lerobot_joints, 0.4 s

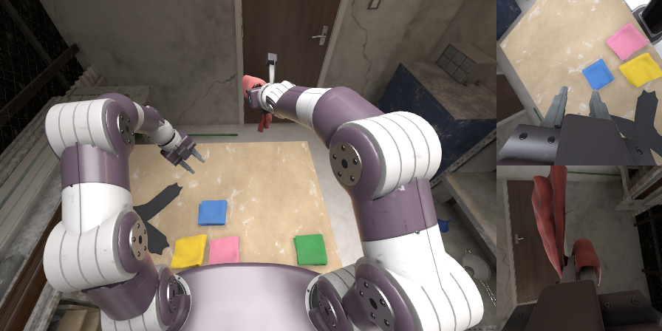R joints -17 -2 43 77 -29 1 -153, 615 -24 1392, 84 25 -48, -30 95 -3, 10. L joints 11 17 32 84 29 51 -165, 480 185 1198, 7 -37 -93, -70 64 -31, 40. Torso joints 914. Base. Head 0 52. Camera 18 1 1783, 62 0 -79, 0 -100 0
{"right_j1.pos": -16.7, "right_j2.pos": -1.9, "right_j3.pos": 42.5, "right_j4.pos": 77.0, "right_j5.pos": -28.9, "right_j6.pos": 0.8, "right_j7.pos": -153.0, "right_grip.pos": 11, "left_j1.pos": 11.0, "left_j2.pos": 17.3, "left_j3.pos": 31.8, "left_j4.pos": 84.2, "left_j5.pos": 29.2, "left_j6.pos": 50.8, "left_j7.pos": -165.1, "left_grip.pos": 43, "t1.pos": 914.3, "forward.pos": 0.0, "left.pos": 0.0, "turn_left.pos": 0.0, "pan.pos": 0.0, "tilt.pos": 51.9}

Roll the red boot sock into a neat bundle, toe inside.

{"right_j1.pos": -16.7, "right_j2.pos": -1.9, "right_j3.pos": 42.6, "right_j4.pos": 77.0, "right_j5.pos": -29.0, "right_j6.pos": 0.9, "right_j7.pos": -153.1, "right_grip.pos": 0, "left_j1.pos": 11.0, "left_j2.pos": 17.3, "left_j3.pos": 31.8, "left_j4.pos": 84.3, "left_j5.pos": 29.3, "left_j6.pos": 50.8, "left_j7.pos": -165.1, "left_grip.pos": 43, "t1.pos": 914.3, "forward.pos": 0.0, "left.pos": 0.0, "turn_left.pos": 0.0, "pan.pos": -0.1, "tilt.pos": 51.9}
